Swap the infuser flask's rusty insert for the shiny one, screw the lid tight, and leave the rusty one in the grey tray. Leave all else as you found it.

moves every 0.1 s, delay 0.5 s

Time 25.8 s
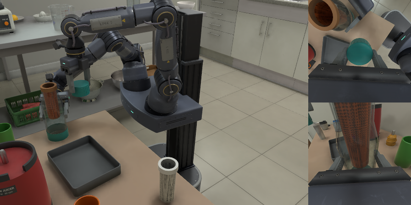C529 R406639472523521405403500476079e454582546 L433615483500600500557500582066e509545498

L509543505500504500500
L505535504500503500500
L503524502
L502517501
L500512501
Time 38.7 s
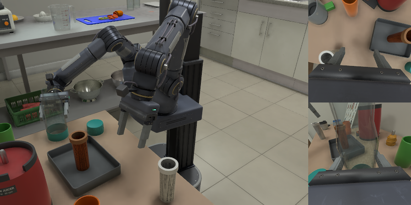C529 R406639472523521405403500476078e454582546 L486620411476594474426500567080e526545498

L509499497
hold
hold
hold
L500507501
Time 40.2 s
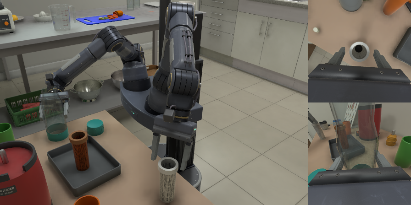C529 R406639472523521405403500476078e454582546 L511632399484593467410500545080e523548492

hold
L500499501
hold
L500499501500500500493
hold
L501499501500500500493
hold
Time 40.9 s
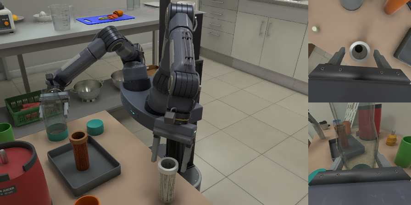C529 R406639472523521405403500476078e454582546 L512633399484593467410500544080e523548491

L501499502499500500493
L500499502
L500499501500500500493
L500499501
hold
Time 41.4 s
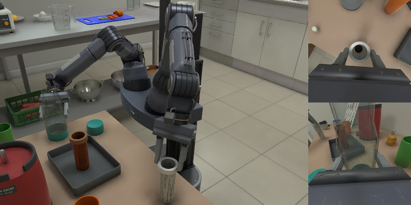C529 R406639472523521405403500476078e454582546 L512633399484593467410500544059e523548491

hold
L500491501
L499482502500501500500
L494474506500503500500
L486470512500505499500
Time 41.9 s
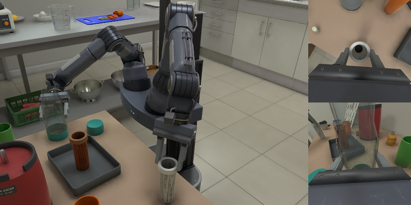C529 R406639472523521405403500476078e454582546 L512633399484593467410500544056e523548491

L474468520501508499500
L466470527502511498500
L460472530502513498500
L460475531502513498500
L459475532502514499500
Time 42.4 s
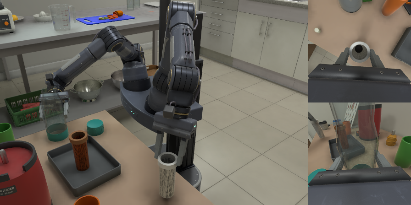C529 R406639472523521405403500476078e454582546 L511627400483593467411500545056e524547494

L459476532502515499500
L459476532501516499500
L458476532501517499500
L457475533501518500500
L458477532502517500500
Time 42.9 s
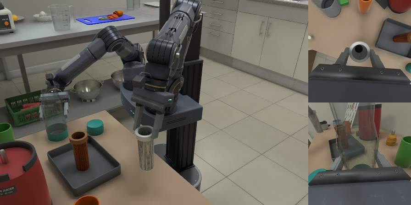C529 R406639472523521405403500476078e454582546 L493612413481594473421502562056e530544502

L458476533501518500500
L458476533501518500500
L458476533501518501500
L458477532501517501500
L458477533500517502500
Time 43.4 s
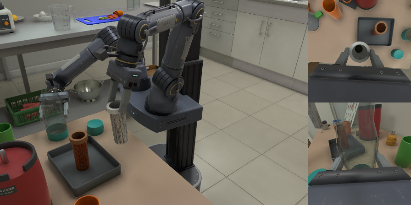C529 R406639472523521405403500476078e454582546 L471600429476595482443501582056e532544503

L457478534500517502500
L458479533500517502500
L457480533500516503500
L457481534500515503500
L457483534500514503500
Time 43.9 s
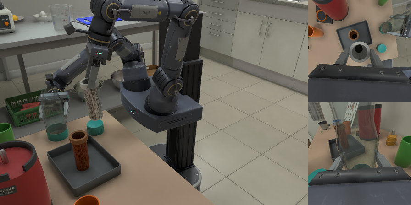C529 R406639472523521405403500476078e454582546 L449588445471596492471500596056e525544500

L456485534500513502500
L457488533500511502500
L463494528500509503500
L472500522499507502500
L485505513
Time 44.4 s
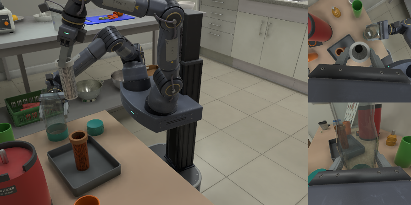C529 R406639472523521405403500476078e454582545 L426578462467594501501499600056e512546496

L494509507500501501500
L500506502
hold
hold
L501502502
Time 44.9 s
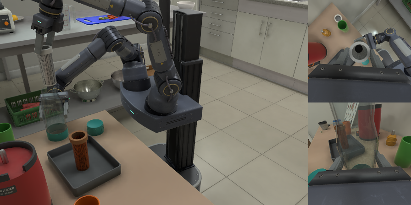C529 R406639472523521405403500476078e454582546 L405573477464593507520500598056e495549496

L501505501
L501507501
L501507501
L501507501
L501507501
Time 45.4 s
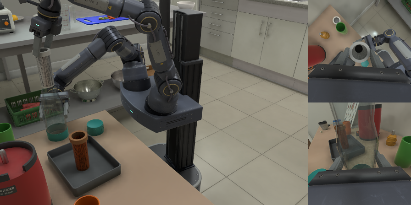C529 R406639472523521405403500476078e454582546 L404576478464593508521500598056e495549496

L501507501
L501506502
hold
hold
L500499501
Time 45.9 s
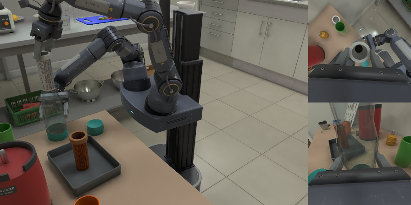C529 R406639472523521405403500476078e454582546 L404580478464593508521500598056e497548496

hold
hold
hold
L500505502
L500512502
L501521501
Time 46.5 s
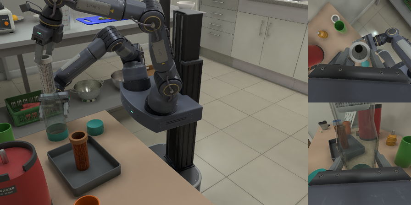C529 R406639472523521405403500476078e454582546 L404583478464593508521500598056e498548496

L501526501e505501495
L501529501e504502494
L501529502
L501530502
L501528502
L501522501
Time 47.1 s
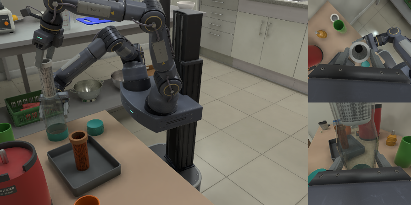C529 R406639472523521405403500476078e454582546 L404588478464593508521500598056e499548495

L501516501
L500511501
L500509502499501500520
hold
L501500501500500500500
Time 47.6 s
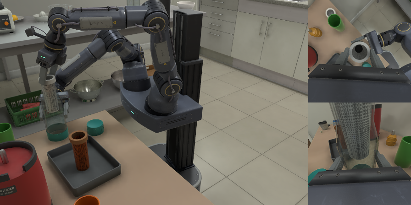C529 R406639472523521405403500476078e454582546 L404603479464593508521500598056e501548494

hold
hold
L500499502
hold
hold
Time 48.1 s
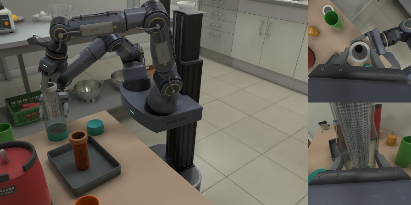C529 R406639472523521405403500476078e454582546 L404610479464593508522501598065e501548493

hold
L501491501500500500509
L502484501
L505482501499501499500
L511486500499502498500
L525496497497505497500
L538507495496508495500
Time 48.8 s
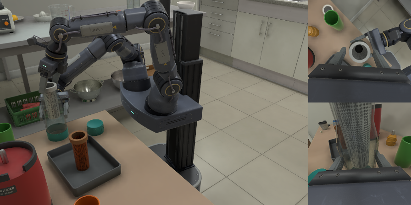C529 R406639472523521405403500476078e454582546 L404610478464593508521500598076e501549493

L542522500495511493500
L539535505494513491500
L533544511494515490500
L527546514495515489500
L525547515495515489500
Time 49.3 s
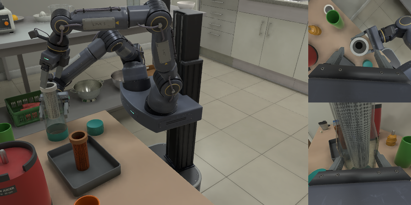C529 R406639472523521405403500476078e454582546 L409604478466594507525502597085e505547494

L524547516495515490500
L524545516497513491500
L524541515498511492500
L519530511498508494500
L511519508499504497500
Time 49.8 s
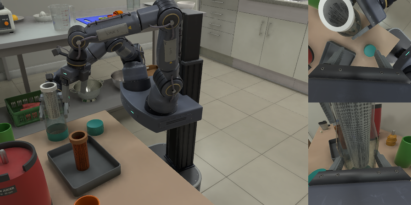C529 R406639472523521405403500476078e454582546 L427622480483598504548505588085e512546495

L505509504500502499500
L502502502
hold
hold
L500507501
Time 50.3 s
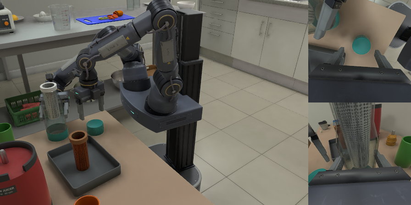C529 R406639472523521405403500476078e454582546 L439645487499600500567501575085e508547494

L500516501
L500523501
L500524501
L500521501e486506492
L500515501499499500500e490505493
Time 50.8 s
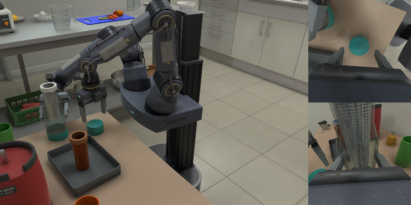C529 R406639472523521405403500476078e454582546 L441648488499600500568500573085e507547494

L501507501
L501501501500500500500
hold
L500499501500500500460
L500499502500500500460
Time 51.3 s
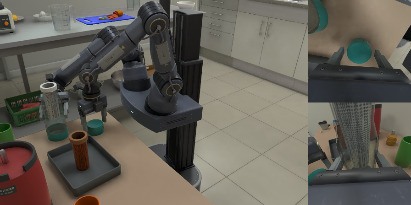C529 R406639472523521405403500476078e454582546 L440659488500600500568500574085e501549492

L500499501500500500460
hold
L501499501500500500460
L501499501500500500490
L500499501500500500490
L500499501500500500490
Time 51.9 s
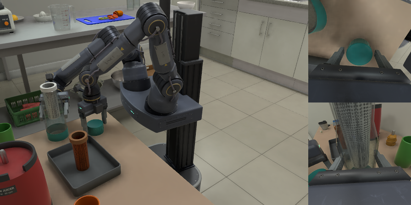C529 R406639472523521405403500476078e454582546 L440660488500600500567500574085e500550491

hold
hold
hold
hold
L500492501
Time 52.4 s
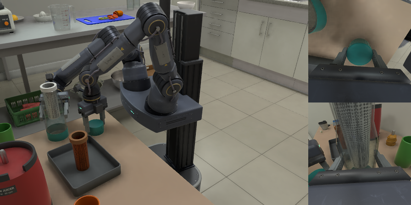C529 R406639472523521405403500476078e454582546 L440660488500600500567500574066e500550490

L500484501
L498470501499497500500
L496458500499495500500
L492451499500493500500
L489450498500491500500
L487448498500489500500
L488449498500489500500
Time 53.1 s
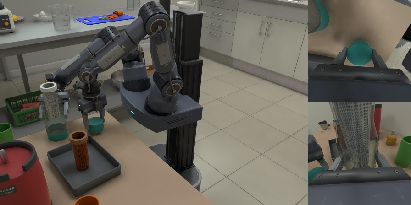C529 R406639472523521405403500476078e454582546 L440656488500600500567500574066e501549491

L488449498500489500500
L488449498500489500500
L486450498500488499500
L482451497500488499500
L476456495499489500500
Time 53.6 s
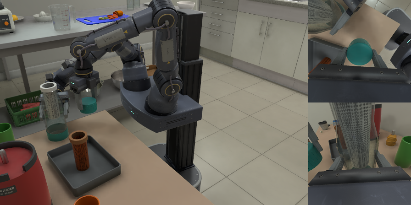C529 R406639472523521405403500476078e454582545 L435630486500600500554500584066e509546496

L469461493499489500500
L461474491500490500500
L456487490500491500500
L459499491499493500500
L468506494499495500500
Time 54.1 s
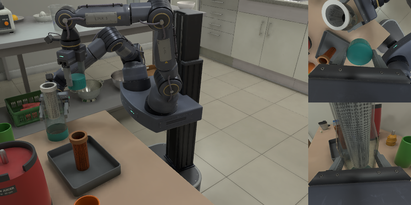C529 R406639472523521405403500476078e454582546 L427604484500600500536499593066e506546497

L481509496
L493509498500499501500
L500505500
hold
hold
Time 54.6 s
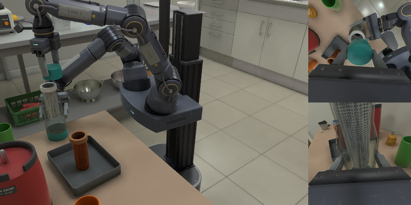C529 R406639472523521405403500476078e454582546 L407595479501600500520500598066e483553497

hold
L500503501
L501506501
L501508501e501501496
L501508502e502501495
L501509501
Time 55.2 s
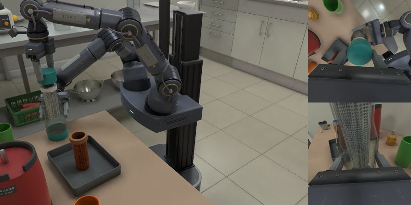C529 R406639472523521405403500476078e454582546 L404598478500600500519500598066e479555497

L501509501
L501509501
L501509502
L501509502
L500508501
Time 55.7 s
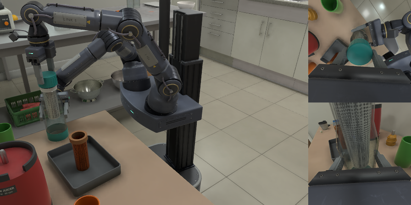C529 R406639472523521405403500476078e454582546 L404602479500600500519500598066e479555495

L500508501
L501507501
L501505501
L501502501
hold
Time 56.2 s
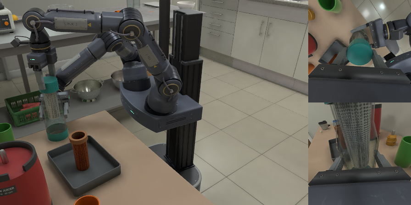C529 R406639472523521405403500476078e454582545 L404607478500600500519500598066e481555495

hold
L501502501499509500507
L501502501499520500500
L500502501499533499500
L500502501499544499500
L501502501499552500500
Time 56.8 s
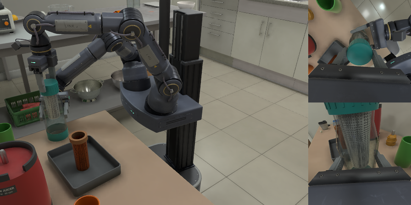C529 R406639472523521405403500476078e454582545 L404609478500600500519500598066e481555494

L501503501499554500507
L500503500499556500500
L500503500500556500500e499507489
L500503500500557500500
L500502501499556500500
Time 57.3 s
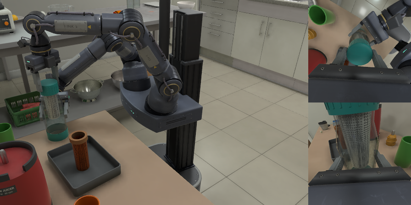C529 R406639472523521405403500476078e454582546 L404610479500600500559500581066e481556493

L500502501500556500500
L500503501500557500500
L500503501500557500500
L500502501500557500500e499508489
L500502501500556500500
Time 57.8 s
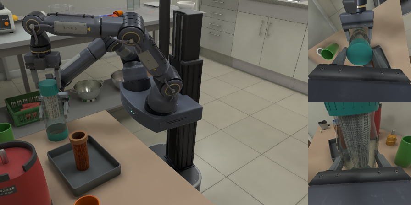C529 R406639472523521405403500476078e454582545 L404610478501600500600500496066e481558489

L500503501500556500500
L500503502500557500500
L500502502501558500500
L500502502501557500500
L500503502501556500500e497509490
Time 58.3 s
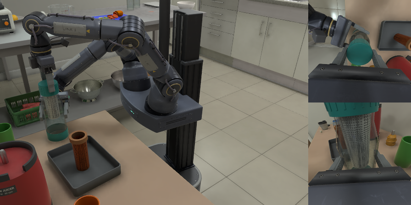C529 R406639472523521405403500476078e454582546 L404610478501600500549499413066e482560485

L500503502500556499500
L500503502501556499500
L500503502501556499500
L500503502501557499500
L500503502500557499500e496511491
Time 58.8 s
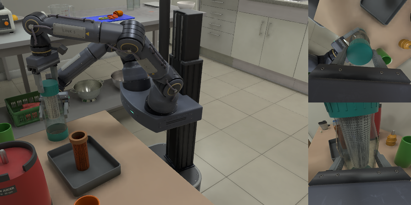C529 R406639472523521405403500476078e454582546 L404610478500600499453500412066e482563481

L501503502500556499500
L501503501500554499500
L501503501500550499500
L501503501500539499500
L501502502500529499500
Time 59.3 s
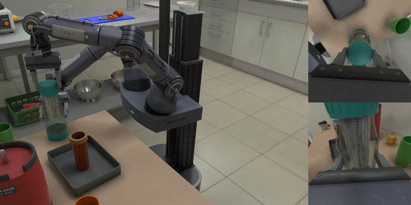C529 R405639472523521405403501476078e454582546 L404610478500600499400500492066e481566478

L501501502500516499500
L501501501500506499510
hold
hold
L501500502
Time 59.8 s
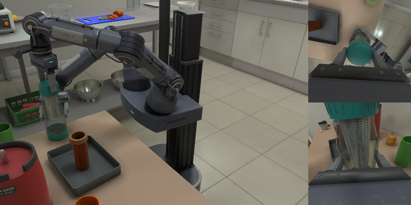C529 R406639472523521405403500476078e454582546 L404610478499600500431500573066e481569475

hold
hold
L500499501499498500500
L500499501499487500500
L501499501500475500500e499500500
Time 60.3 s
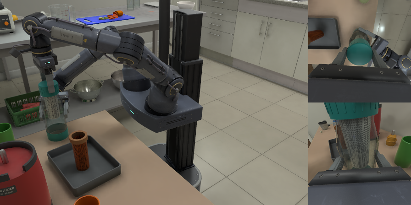C529 R406639472523521405403500476078e454582546 L404611478500600500442500582067e480570474

L501499501500462500500
L501500501500453500500
L500499502499449500500
L501499502499448500500
L501499502500448501500
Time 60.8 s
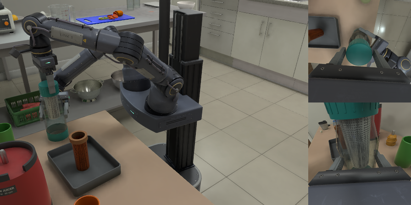C529 R406639472523521405403500476078e454582546 L404611478500600500436501577076e480570475

L501499501500448501500e500497504
L500499501500449500500
L500500501500448500500
L500499502499448500500
L501499502500447500500
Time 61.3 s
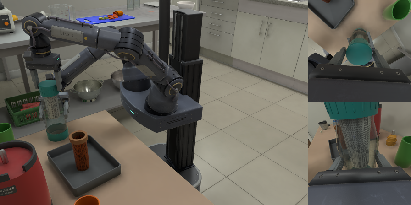C529 R406639472523521405403500476078e454582546 L404611478501600500400501506076e481567477

L501498501500447500500
L501499501500448500500e499497504
L500499502499447500500
L500499501499450500500
L501499501500457501500
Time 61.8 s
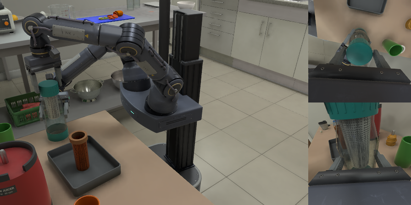C529 R406639472523521405403500476078e454582546 L404611478500600500436500423076e481564480

L501499501500467501500
L501499501500481500500
hold
hold
L500500502500500500497
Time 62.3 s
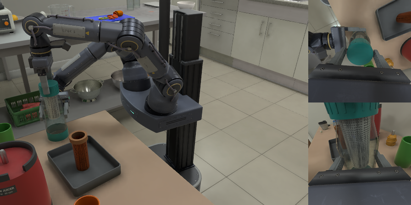C529 R406639472523521405403500476078e454582546 L404611478501600500526499403076e481561484

hold
hold
L501499501
L501499501500501500497
hold
